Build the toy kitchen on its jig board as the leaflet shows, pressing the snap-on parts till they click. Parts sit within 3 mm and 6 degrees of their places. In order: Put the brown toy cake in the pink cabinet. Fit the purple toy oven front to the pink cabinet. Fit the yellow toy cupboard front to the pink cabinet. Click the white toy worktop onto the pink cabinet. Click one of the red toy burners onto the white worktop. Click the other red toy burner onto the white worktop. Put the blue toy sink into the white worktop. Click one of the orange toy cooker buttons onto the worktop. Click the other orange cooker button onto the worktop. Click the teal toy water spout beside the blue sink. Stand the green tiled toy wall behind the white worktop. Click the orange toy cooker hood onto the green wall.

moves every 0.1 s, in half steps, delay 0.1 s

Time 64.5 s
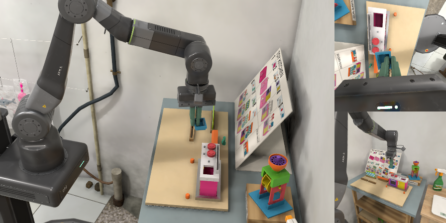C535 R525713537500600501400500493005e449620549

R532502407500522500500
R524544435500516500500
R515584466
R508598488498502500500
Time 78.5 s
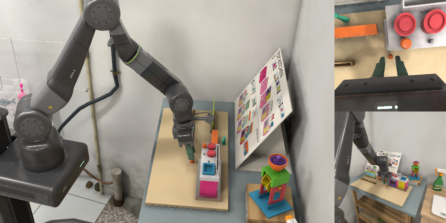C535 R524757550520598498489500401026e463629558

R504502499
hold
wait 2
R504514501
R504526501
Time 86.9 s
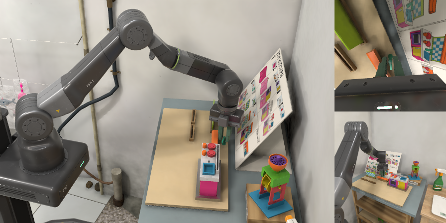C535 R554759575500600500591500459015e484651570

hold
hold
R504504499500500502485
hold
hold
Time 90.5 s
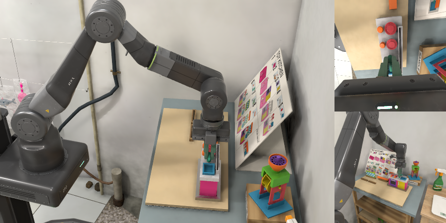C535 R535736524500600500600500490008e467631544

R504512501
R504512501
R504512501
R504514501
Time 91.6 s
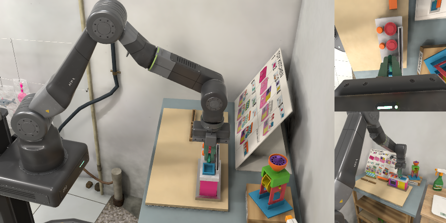C535 R535737524499600500600501490009e468632544

hold
hold
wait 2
R504480501
R504454501
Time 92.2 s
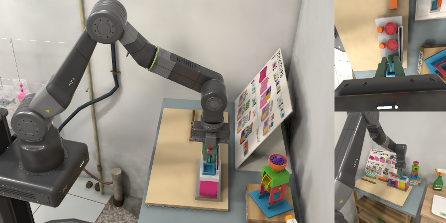C535 R535737524499600500600501490017e468632544

R505426505
R507416515500500500503
R511438549
R515474585
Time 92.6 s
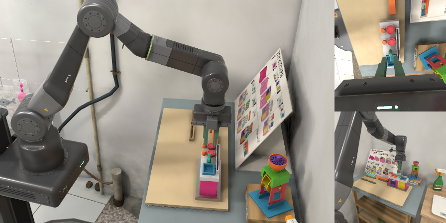C535 R536721527500600500600500490017e462628545

R519508602
R520528604
R518536605
R518536607
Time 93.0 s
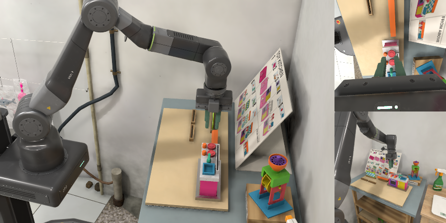C535 R539723548500600500600500490020e462628554

R518536607
R518536607
R518538605
R518536605
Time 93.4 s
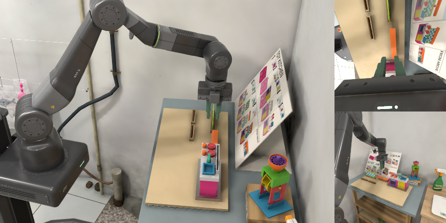C535 R542730571499600500600501490020e466632564

R518536607
R518536605
R516536599
R515536591
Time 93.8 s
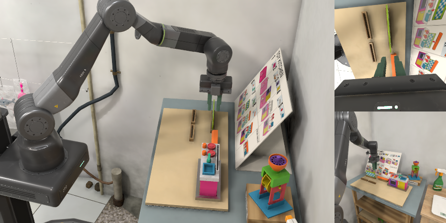C535 R545738594499600500600501490020e470639576

R512532569
R510528543
R508518519502502498500
hold
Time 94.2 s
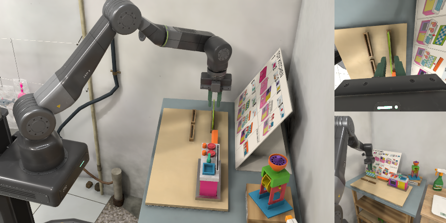C535 R546744607500600500600500490020e473645584

R502500502500500500500
hold
hold
R504524499
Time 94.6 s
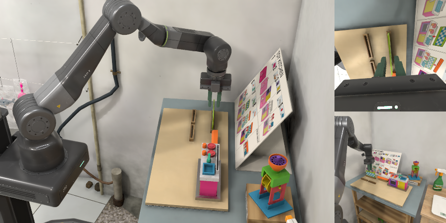C535 R546744607500600500599500490020e473645585

R504542499
R504546499
R504536501
R504522499
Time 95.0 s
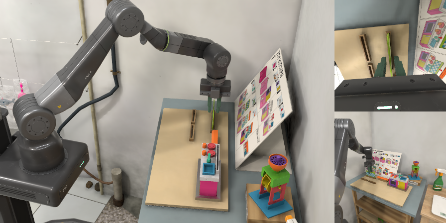C535 R546751607500600500599500490020e475648585

hold
hold
R504502501500500500480
hold
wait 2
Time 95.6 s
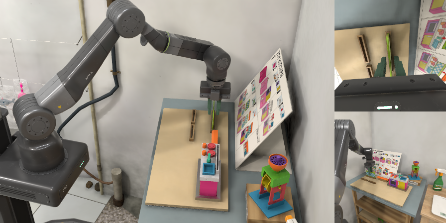C535 R546753607500600500599500490020e476649586

hold
hold
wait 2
R502482502
R504458499
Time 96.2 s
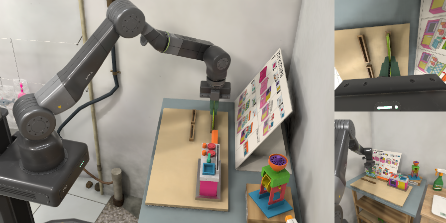C535 R546752607500600500599500490003e476649586

R503432493
R502420483
R502424456
R502442428
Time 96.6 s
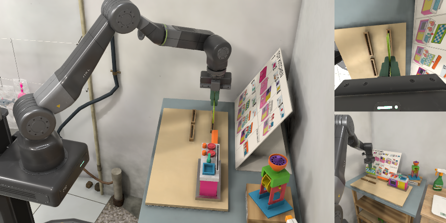C535 R546739605500600500599500490003e472643583

R501462407
R500474400
R499480398
R500480400
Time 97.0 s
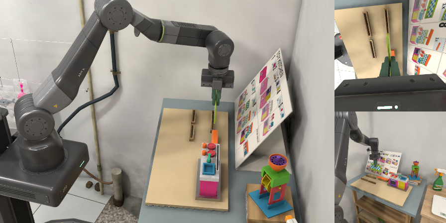C535 R545729586500600500599500490003e468636572

R500480400
R500480400
R501482397
R501486397
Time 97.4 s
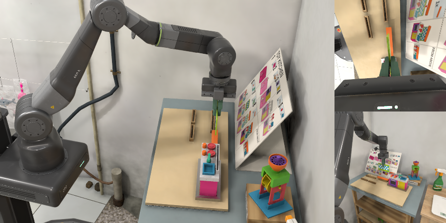C535 R544724564500600500599500490003e466632562

R499490398
R500494400
R501500405
R501506414
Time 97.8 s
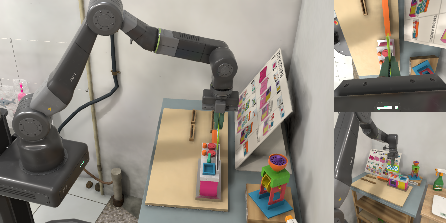C535 R543721541500600500599500490003e465630552

R502516438
R504522462
R505516485
hold
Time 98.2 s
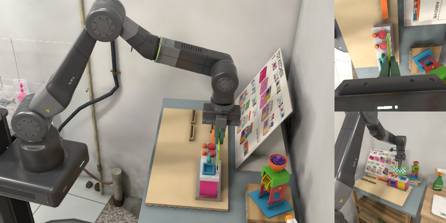C535 R543724527500600500599500490003e467632545

hold
hold
hold
R504504501
R504508501
